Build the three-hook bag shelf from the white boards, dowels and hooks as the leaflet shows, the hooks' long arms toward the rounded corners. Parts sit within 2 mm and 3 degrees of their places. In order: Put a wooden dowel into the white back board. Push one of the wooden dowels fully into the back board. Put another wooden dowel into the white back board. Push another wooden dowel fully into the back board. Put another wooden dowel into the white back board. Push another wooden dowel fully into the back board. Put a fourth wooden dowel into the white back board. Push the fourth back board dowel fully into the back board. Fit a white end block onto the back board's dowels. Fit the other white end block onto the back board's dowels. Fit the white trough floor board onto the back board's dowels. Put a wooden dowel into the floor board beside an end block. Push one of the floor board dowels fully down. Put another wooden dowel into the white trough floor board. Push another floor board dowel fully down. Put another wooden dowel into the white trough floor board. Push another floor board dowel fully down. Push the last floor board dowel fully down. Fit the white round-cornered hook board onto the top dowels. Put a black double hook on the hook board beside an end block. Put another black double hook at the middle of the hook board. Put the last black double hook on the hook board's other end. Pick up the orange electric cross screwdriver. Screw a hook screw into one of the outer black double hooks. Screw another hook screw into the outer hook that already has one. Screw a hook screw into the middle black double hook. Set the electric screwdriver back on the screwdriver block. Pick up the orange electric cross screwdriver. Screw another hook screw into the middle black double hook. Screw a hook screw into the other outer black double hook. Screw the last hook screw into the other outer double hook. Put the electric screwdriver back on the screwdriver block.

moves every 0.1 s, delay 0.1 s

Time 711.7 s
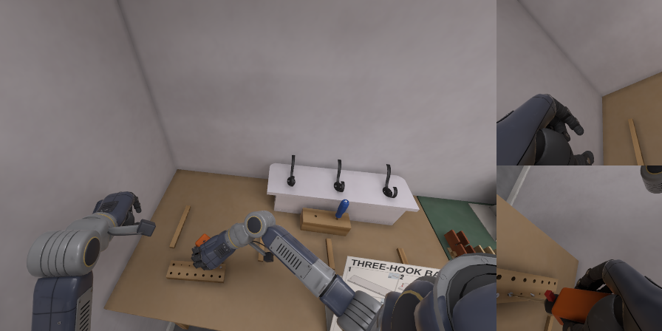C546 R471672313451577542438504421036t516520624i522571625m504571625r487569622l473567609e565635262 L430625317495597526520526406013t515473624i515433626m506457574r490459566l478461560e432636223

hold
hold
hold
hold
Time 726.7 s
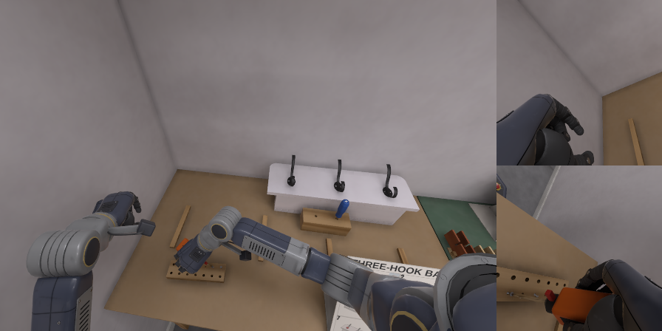C546 R461673311472584547443524422036t515521624i521571625m504572625r487569622l473567609e559629281 L430625317495597526520526406013t515473624i515433626m506457574r490459566l478461560e433636223

hold
hold
hold
hold
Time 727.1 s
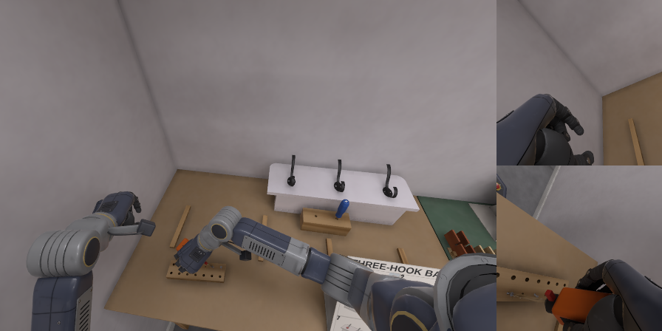C546 R461673311472584547443524422036t515521624i521571625m504571625r487569622l473567609e559629281 L430625317495597526520526406013t515473624i515433626m506457574r490459566l478461560e432636223

Rm500489496l499500500
hold
hold
hold
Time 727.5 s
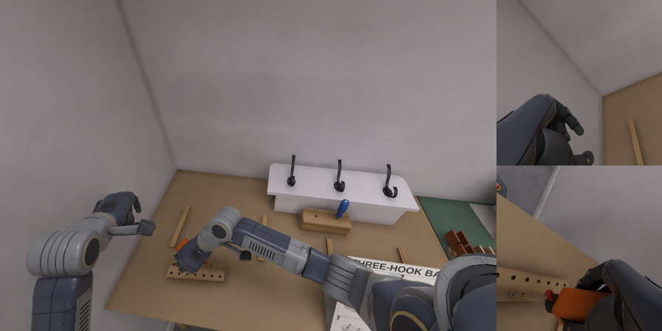C546 R461673311472584547443524422036t515521624i521571625m504571625r487569622l472567609e559629281 L430625317495597526520526406013t515473624i515433626m506457574r490459566l478461560e432636223

hold
hold
hold
hold
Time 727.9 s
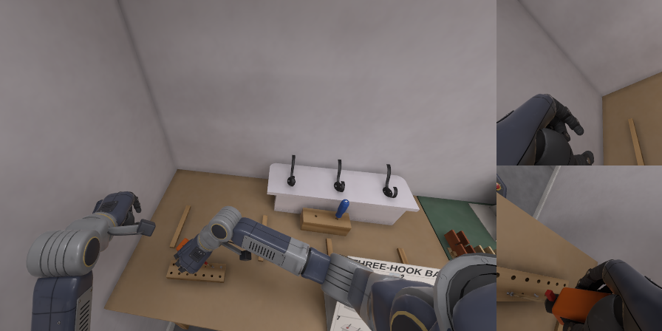C546 R461673311472584547443524422036t515521624i521571625m504571625r487569622l472567609e559629281 L430625317495597526520526406013t515473624i515433626m506457574r490459566l478461560e432636223

hold
hold
hold
hold
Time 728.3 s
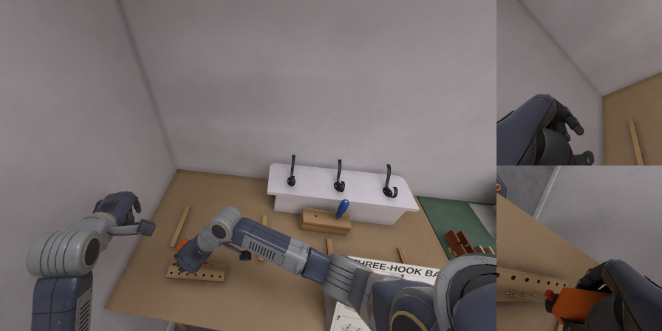C546 R461673311472584547443524422036t515521624i521571625m504571625r487569622l472567609e558629281 L430625317495597526520526406013t515473624i515433626m506457574r490459566l478461560e433636223

hold
hold
hold
hold
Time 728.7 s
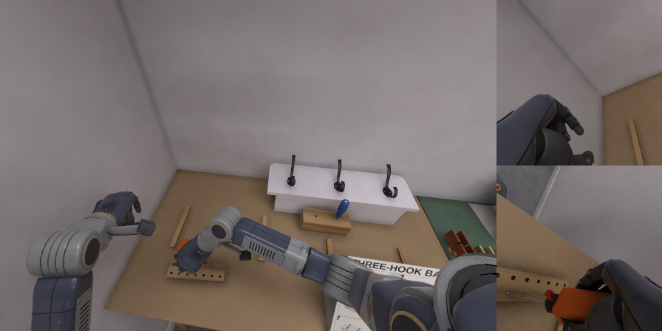C546 R461673311472584547443524422036t515521624i521571625m504571625r487569622l472567609e558629281 L430625317495597526520526406013t515473624i515433626m506457574r490459566l478461560e432636223

Rl501500500
R502501499
R502501499
hold
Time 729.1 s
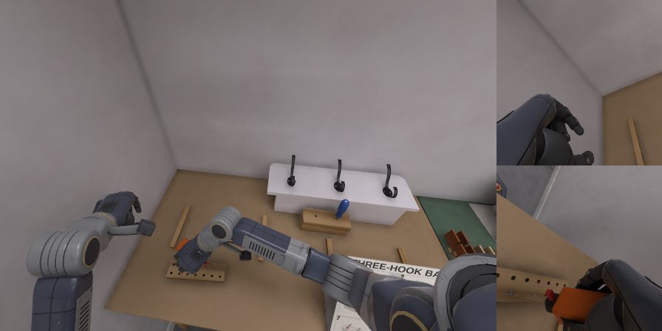C546 R461673311472584547443524422036t515521624i521571625m503571625r487569622l472567609e559629281 L430625317495597526520526406013t515473624i515433626m506457574r490459566l478461560e433636223

hold
hold
hold
hold
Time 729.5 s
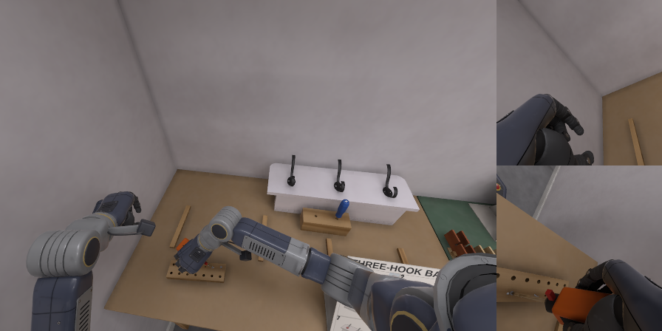C546 R461673311472584547443524422036t515521624i521571625m503571625r487569622l473567609e559629281 L430625317495597526520526406013t515473624i515433626m506457574r490459566l478461560e432636223

hold
hold
hold
hold
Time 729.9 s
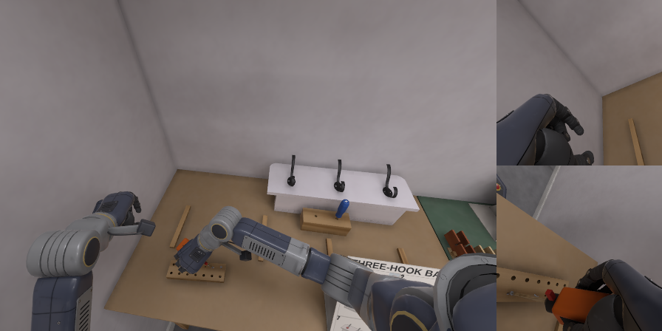C546 R462673311472584547443524422036t515521624i521571625m503571625r487569622l473567609e559629281 L430625317495597526520526406013t515473624i515433626m506457574r490459566l478461560e433636223

hold
hold
hold
hold
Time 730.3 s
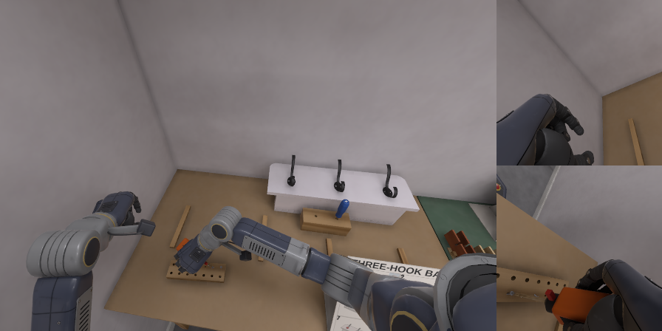C546 R462673311472584547443524422036t515521624i521571625m503571625r487569622l473567609e559629281 L430625317495597526520526406013t515473624i515433626m506457574r490459566l478461560e433636223

hold
hold
hold
Rt502538486m501489497l500499500
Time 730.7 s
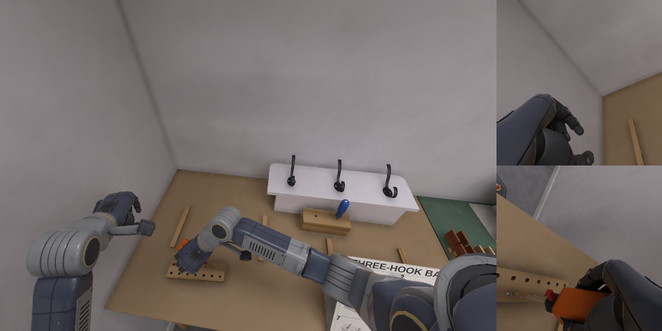C546 R462673311472584547443524422036t515521624i521571625m503571625r487569622l473567609e559629281 L430625317495597526520526406013t515473624i515433626m506457574r490459566l478461560e433636223

hold
hold
hold
Rr501494498l500501500
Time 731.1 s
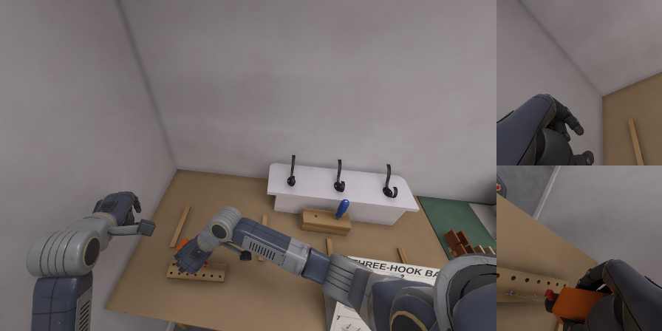C546 R462673311472584547443524422036t515521624i521571625m504572625r487569622l473567609e559629281 L430625317495597526520526406013t515473624i515433626m506457574r490459566l478461560e433636223

hold
hold
hold
Rl500499499
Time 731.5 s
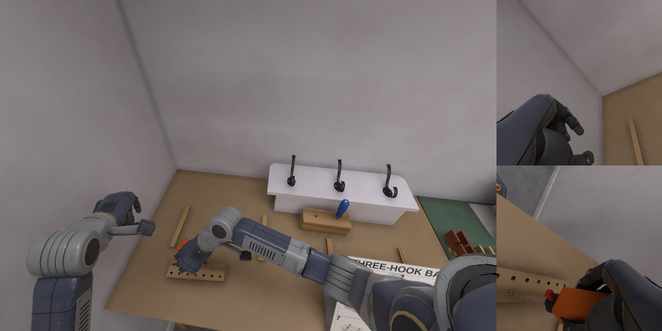C546 R462673311472584547443524422036t515521624i521571625m504572625r487569622l472568609e559629281 L430625317495597526520526406013t515473624i515433626m506457574r490459566l478461560e433636223

hold
hold
hold
hold
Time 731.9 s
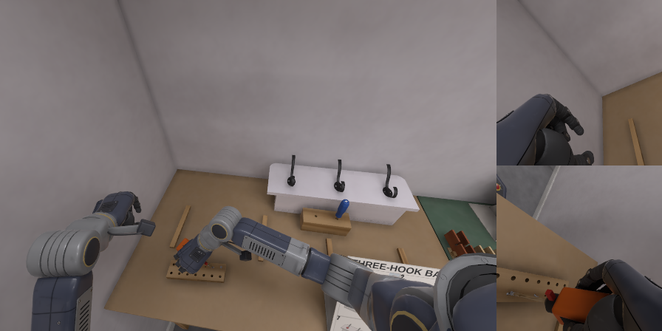C546 R462673311472584547443524422036t515521624i521571625m504572625r487569622l472567609e559629281 L430625317495597526520526406013t515473624i515433626m506457574r490459566l478461560e433636223

hold
hold
hold
hold
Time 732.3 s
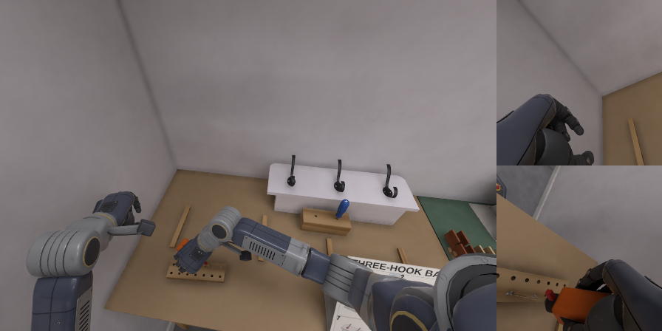C546 R462673311472584547443524422036t515521624i521571625m504572625r487569622l472567609e559629281 L430625317495597526520526406013t515473624i515433626m506457574r490459566l478461560e433636223

hold
hold
hold
hold
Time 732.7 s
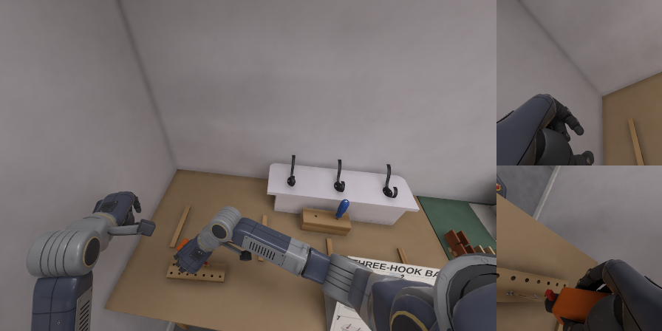C546 R462673311472584547443524422036t515521624i521571625m504572625r487569622l472567609e559629281 L430625317495597526520526406013t515473624i515433626m506457574r490459566l478461560e433636223

hold
hold
hold
hold
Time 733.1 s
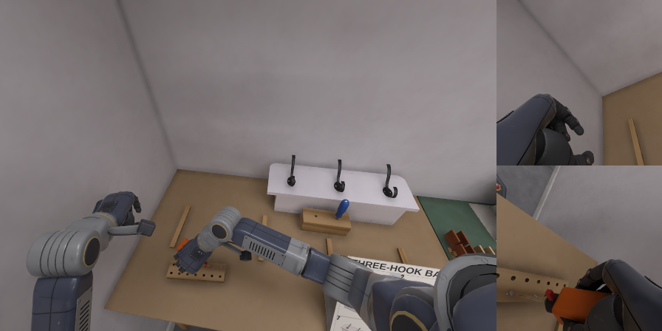C546 R462673311472584547443524422036t515521624i521571625m504572625r487569622l472567609e559629281 L430625317495597526520526406013t515473624i515433626m506457574r490459566l478461560e433636223

hold
hold
hold
hold
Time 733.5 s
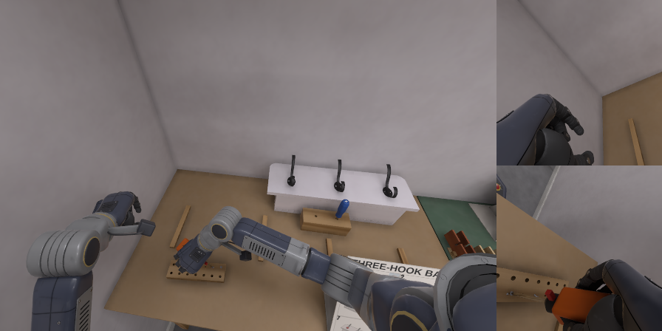C546 R462673311472584547443524422036t515521624i521571625m504572625r487569622l472567609e559629281 L430625317495597526520526406013t515473624i515433626m506457574r490459566l478461560e433636223

hold
R500502497502500498500
R497503495503499496500
R496503494504499496500
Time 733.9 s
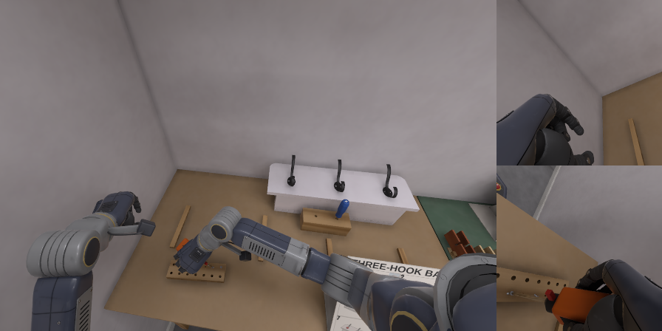C546 R461673311472584548443525422036t515521624i521571625m504572625r487569622l472567609e558629281 L430625317495597526520526406013t515473624i515433626m506457574r490459566l478461560e432636223

R497503495504499496500
R497503495504499496500
R497503495504500496500
R497503495504500496500
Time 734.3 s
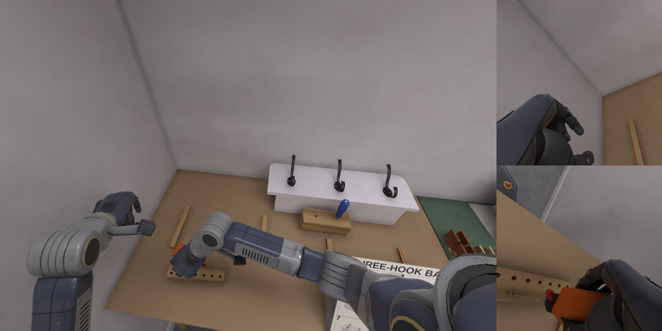C546 R459674309477582552446533423036t515521624i521571625m504572625r487569622l472567609e556628283 L430625317495597526520526406013t515473624i515433626m506457574r490459566l478461560e433636223

R497503495504499496500
R497503495504499496500
R498503495504499496500
R499503496503499497500
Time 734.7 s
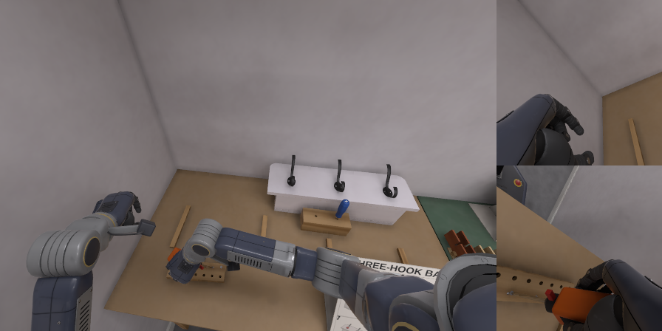C546 R457675307481581556449541425036t515521624i521571625m504572625r487569622l472567609e552627285 L430625317495597526520526406013t515473624i515433626m506457574r490459566l478461560e433636223

R500502498
R500500498501500499500
R501500499
hold
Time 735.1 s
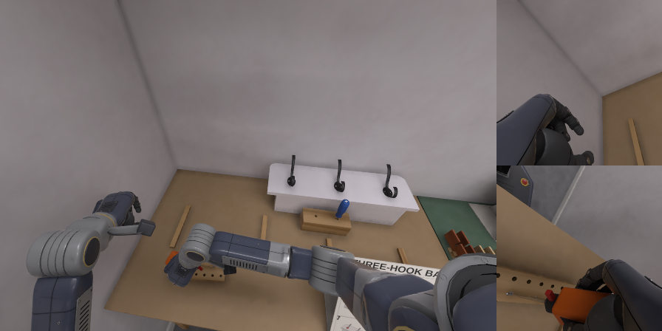C546 R457676306484579559451545425036t515521624i521571625m504572625r487569622l472567609e550627286 L430625317495597526520526406013t515473624i515433626m506457574r490459566l478461560e433636223

hold
hold
hold
hold
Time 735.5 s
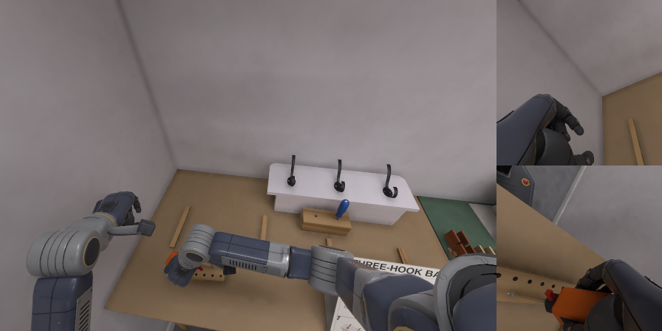C546 R457676306484579559451545426036t515521624i521571625m504572625r487569622l472567609e550626286 L430625317495597526520526406013t515473624i515433626m506457574r490459566l478461560e433636223

hold
hold
R500496498
R499493497
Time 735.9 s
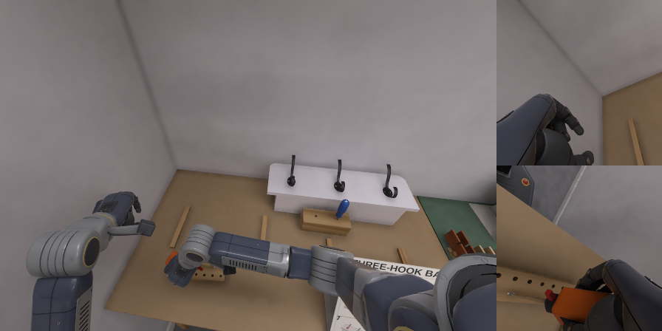C546 R457676306484579559451545426036t515521624i521571625m504572625r487569622l472567609e550627286 L430625317495597526520526406013t515473624i515433626m506457574r490459566l478461560e433636223

R497491497
R497491497
R497491497
R498491497
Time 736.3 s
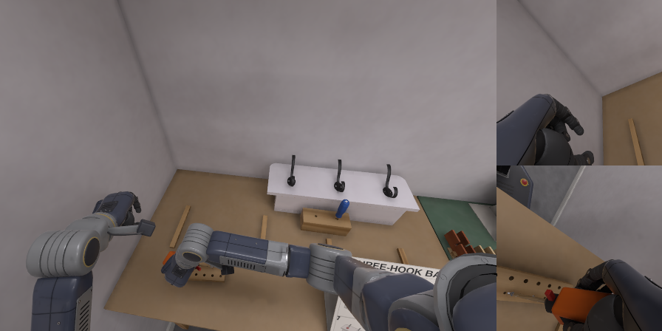C546 R455673305484579559451545425036t515521624i521571625m504572625r487569622l472567609e549626287 L430625317495597526520526406013t515473624i515433626m506457574r490459566l478461560e433636223

R499493498t501538486r500495499l501499500
hold
hold
hold
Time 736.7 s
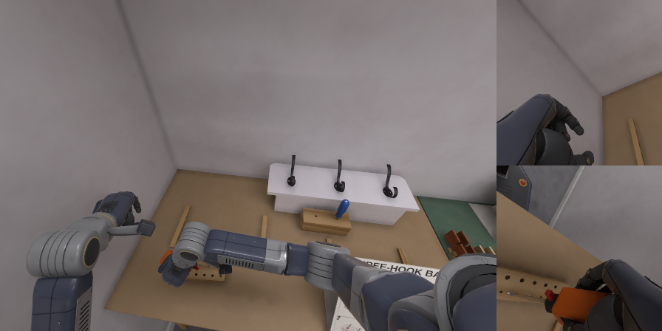C546 R454671305484579559451545425036t515521624i521571625m504572625r487569622l473567609e548625288 L430625317495597526520526406013t515473624i515433626m506457574r490459566l478461560e433636223

R501499499
hold
R501499500
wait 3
R508487502500502501500
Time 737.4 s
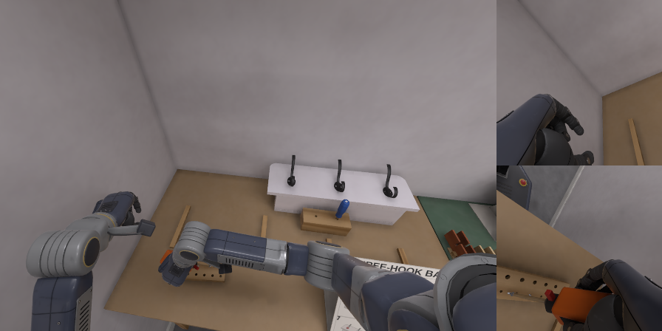C546 R454671305484579559451545425036t515521624i521571625m504572625r487569622l473567609e548625288 L430625317495597526520526406013t515473624i515433626m506457574r490459566l478461560e433636223

R515474506500504502500e512499503
R524466511500507503500e519500501
R532462515500509503500
R536460517501510504500
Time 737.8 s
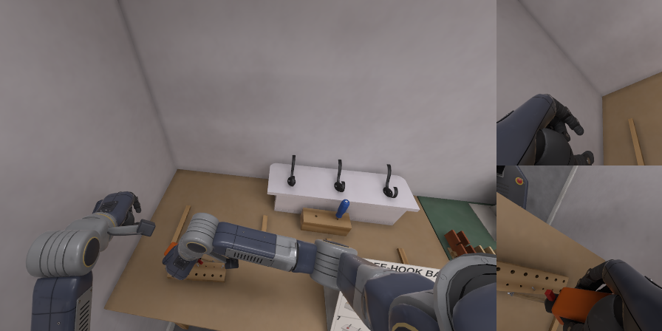C546 R460662308485579560445544429036t515521624i521571625m504572625r487569622l473567609e553625288 L430625317495597526520526406013t515473624i515433626m506457574r490459566l478461560e433636223

R536460518501510504500r501494498l499499500
R535460517500510503500
R534460517501510503500
R534460518501510504500i500479494l500501500
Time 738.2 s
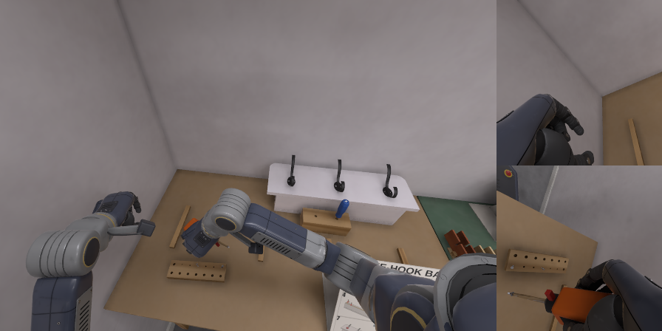C546 R475645316489578562433540438036t515521624i521571625m504572625r487569622l472566609e562626286 L430625317495597526520526406013t515473624i515433626m506457574r490459566l478461560e432636223

R535460518500510504500
R537462518500511503500
R539466519501511503500
R541471521501511504500i498480494l501499500
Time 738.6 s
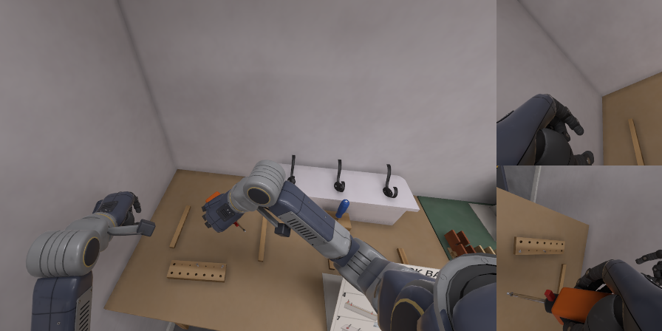C546 R491628325494577564422536449036t515521624i522571626m504572625r487569622l472567609e568624287 L430625317495597526520526406013t515473624i515433626m506457574r490459566l478461560e432636223

R543477523501511504500
R546485524501510504500
R548492525501510503500
R548496525501510503500
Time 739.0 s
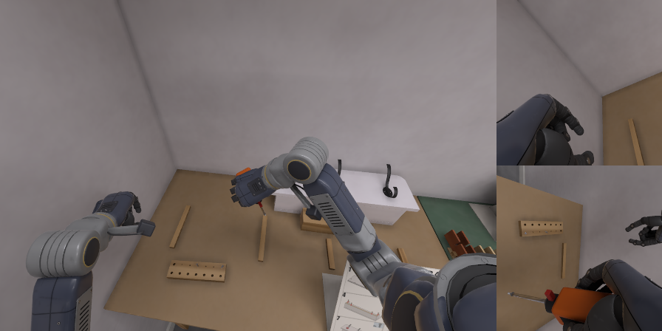C546 R509619335499576565413532463036t515521624i521571625m504572625r487569622l473567609e575623285 L430625317495597526520526406013t515473624i515433626m506457574r490459566l478461560e432636223

R548498524501510504500
R548499525501510504500e515499489
R548499525500510503500
R548498525501510503500
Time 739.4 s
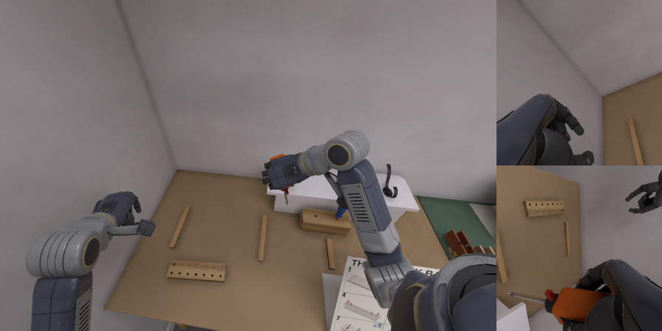C546 R531618347505575566406526476036t515521624i521571625m504572625r487569622l473567609e581624279 L430625317495597526520526406013t515473624i515433626m506457574r490459566l478461560e432636223

R548498524501510504500
R548499524501510504500
R547499525501510503500
R547498525501510503500
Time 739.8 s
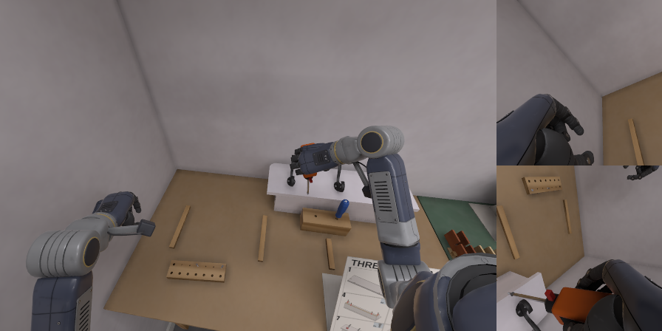C546 R552618359510575565403521491036t515521624i521571625m504572625r487569622l473567609e586623277 L430625317495597526520526406013t515473624i515433626m506457574r490459566l478461560e432636223

R548497524501510503500
R547498524501510504500
R547498524501510504500
R547499524501510503500e513485508
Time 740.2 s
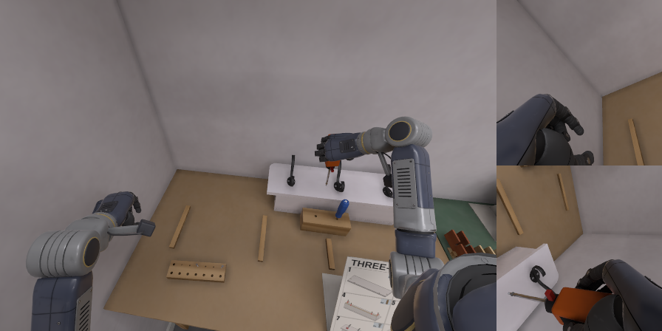C546 R573618371515576563401515506036t515521624i521571625m504572625r487569622l473567609e590619279 L430625317495597526520526406013t515473624i515433626m506457574r490459566l478461560e432636223

R547500524501511503500e513484509
R545506524501512504500e509487509
R541514522502512505500e504491507
R528528515502511504500
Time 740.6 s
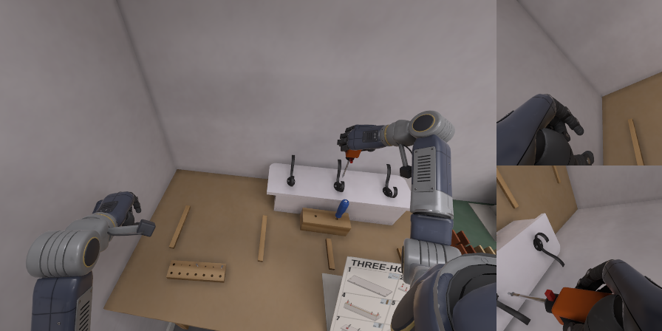C546 R594620382521577561403509522036t515521624i521571625m504572625r487569622l473567609e595612283 L430625317495597526520526406013t515473624i515433626m506457574r490459566l478461560e432636223

R513538507501510503500
R502536501500508502500
R498525498501505501500i500479494r501495499l499500500
R497512497
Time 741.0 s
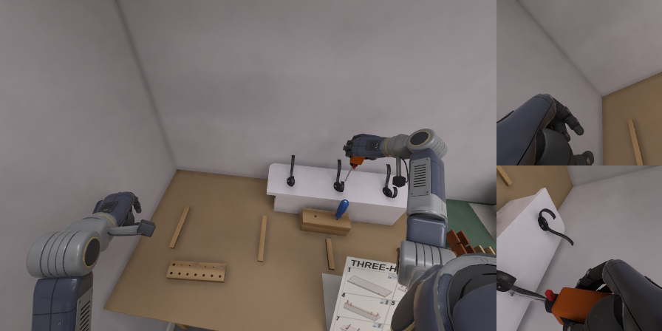C546 R603635387525577558407503536036t515521624i521571625m504572625r487569622l473567609e592615282 L430625317495597525520526406013t515473624i515433626m506457574r490459566l478461560e432636222

R498502498500501500500
R499498498
hold
hold
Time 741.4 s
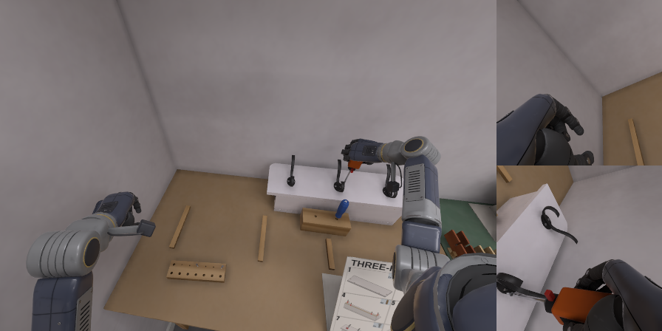C546 R603638387526577558408502539036t515521624i522571626m504572625r488569622l472567609e591617281 L430625317495597526520526406013t515473624i515433626m506457574r490459566l478461560e432636223

hold
R497497498
R496496497
hold
Rl501500500
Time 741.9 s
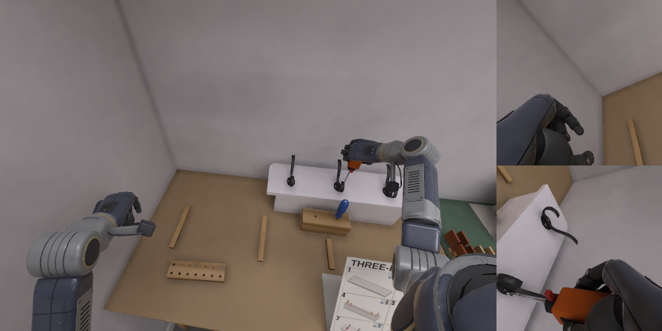C546 R602638387526577558408502538036t515521624i522571626m504572625r488569622l472567609e591617281 L430625317495597525520526406013t515473624i515433626m506457574r490459566l478461560e432636222

hold
hold
R498501498501500500500
R497504498502500500500
R497504498
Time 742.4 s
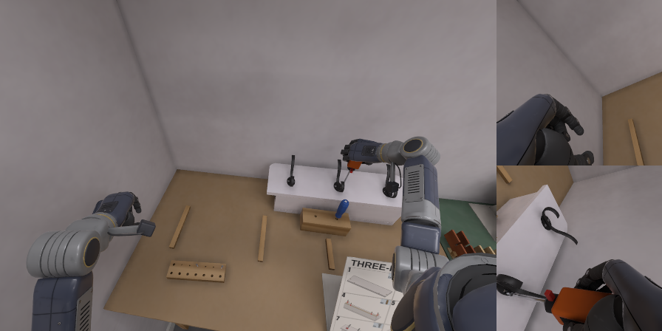C546 R602639387526577558408502539036t515521624i522571626m504572625r488569622l473567609e591618280 L430625317495597525520526406013t515473624i515433626m506457574r490459566l478461560e432636222

R498502499
hold
R499499498
hold
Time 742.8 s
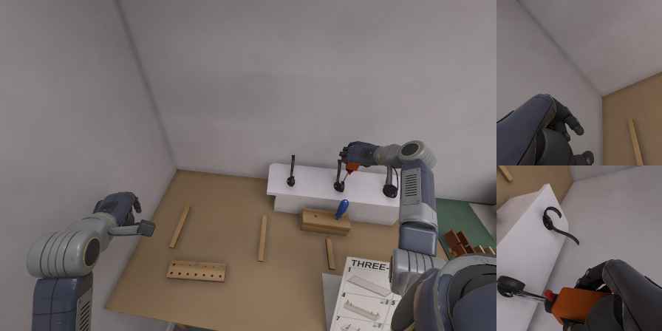C546 R602641387526576559408502539036t515521624i522571626m504572625r488569622l473567609e590619280 L430625317495597525520526406013t515473624i515433626m506457574r490459566l478461560e432636223

hold
R499499499
R499500499l501499500
R499501499
R499501498
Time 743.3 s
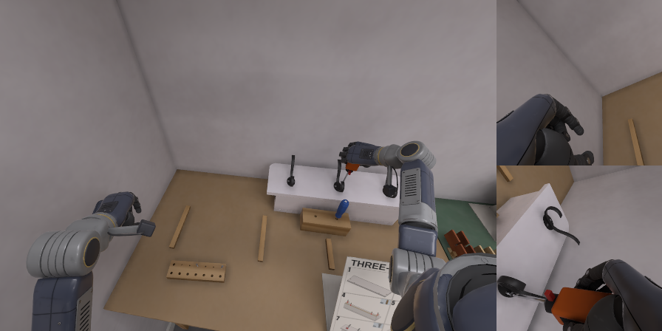C546 R602641387526577559408502539036t515521624i522571626m504572625r488569622l473567609e590619280 L430625317495597526520526406013t515473624i515433626m506457574r490459566l478461560e432636223

R499500498
hold
hold
hold
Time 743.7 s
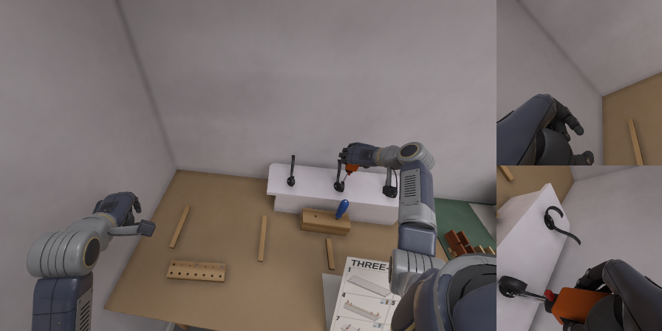C546 R602642387526577559408502539036t515521624i522571626m504572625r488569622l473567609e590619280 L430625317495597526520526406013t515473624i515433626m506457574r490459566l478461560e432636223

hold
hold
R499499498
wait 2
R499503499t502538486i498479494
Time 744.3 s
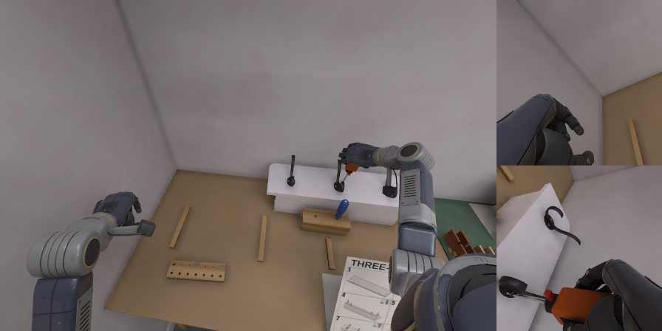C546 R602642387526576559408502539036t515521624i522571626m504572625r488569622l473567609e590619280 L430625317495597526520526406013t515473624i515433626m506457574r490459566l478461560e432636223

R499507499
R499507499
hold
hold
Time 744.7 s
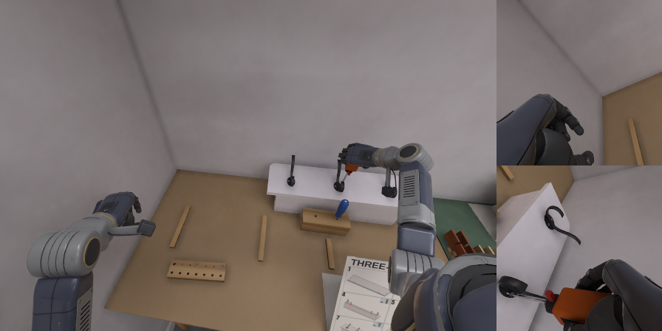C546 R602642388526576560408502539036t514520624i521571625m504572625r488569622l473567609e590619281 L430625317495597526520526406013t515473624i515433626m506457574r490459566l478461560e433636224

hold
hold
hold
Rt505538486r501494498
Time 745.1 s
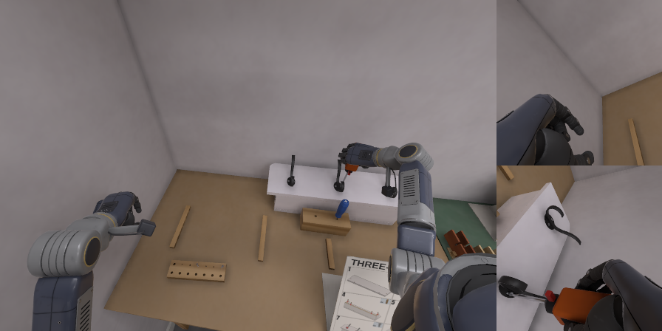C546 R602643388526576559408502538036t514520624i521571625m504572625r488569622l472567609e590619280 L430625317495597526520526406013t515473624i515433626m506457574r490459566l478461560e432636223

hold
R500509498
R500515498
R500519498
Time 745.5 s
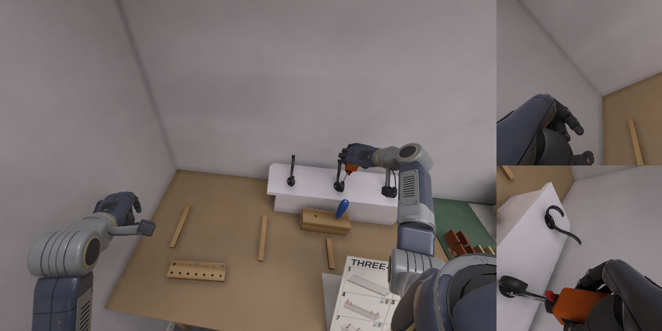C546 R602643388526576560408502538036t514520624i521571625m504572625r488569622l472567609e590619281 L430625317495597526520526406013t515473624i515433626m506457574r490459566l478461560e433636223

R500520498
R500520499
R501520499t506539486i500480494r500495499l501499500
R502520499
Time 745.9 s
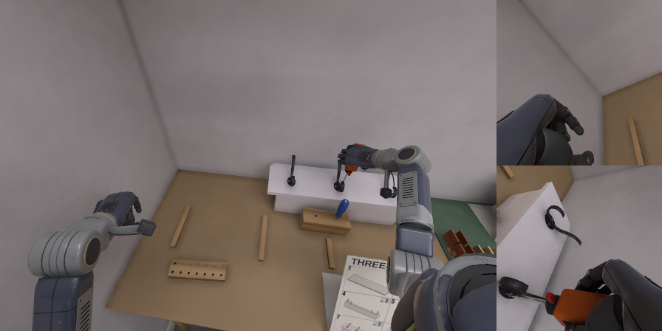C545 R602644389526575561408501538036t512520624i521570625m504571625r487569621l472567609e590620281 L430625318495596526520526406013t515473624i515433626m506457574r490459566l478461560e433636225

hold
hold
R502519498
R502519498
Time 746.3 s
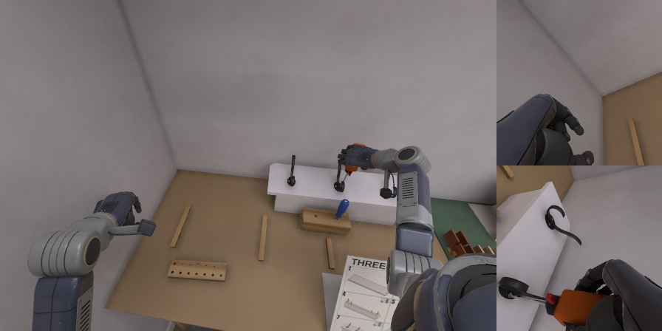C546 R602644389526575561408501538036t511519624i521569625m504571624r487569622l472567609e590620281 L430625318495596526520526406013t515473624i515433626m506457574r490459566l478461560e433636224

hold
R502519499
hold
R502518498
